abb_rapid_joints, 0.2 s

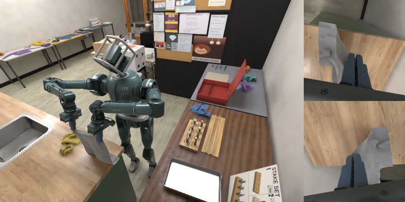R joints 115 45 -96 116 95 -90 -11, 436 -163 349, 28 -4 -96, -95 14 -29, 2. L joints 110 27 -93 104 94 -86 -22, 465 57 346, 28 -5 -96, 95 -14 29, 2. Torso joints 504. Base. Camera 844 551 1005, -74 -30 -61, -33 94 -7
T_ROB_R: MoveAbsJ [114.8,44.6,-95.7,116.3,94.6,-89.7,-10.8], vmax, fine, tool0;
T_ROB_R: g_MoveTo 2.1;
T_ROB_L: MoveAbsJ [110.3,27.2,-92.8,103.7,93.8,-85.6,-21.7], vmax, fine, tool0;
T_ROB_L: g_MoveTo 1.9;
Set_torso [504.4];
Set_base [0.0,0.0,0.0];

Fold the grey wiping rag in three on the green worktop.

T_ROB_R: MoveAbsJ [114.9,44.6,-95.7,116.3,94.6,-89.7,-10.7], vmax, fine, tool0;
T_ROB_R: g_MoveTo 4.2;
T_ROB_L: MoveAbsJ [110.3,27.3,-92.8,103.7,93.8,-85.6,-21.7], vmax, fine, tool0;
T_ROB_L: g_MoveTo 0.0;
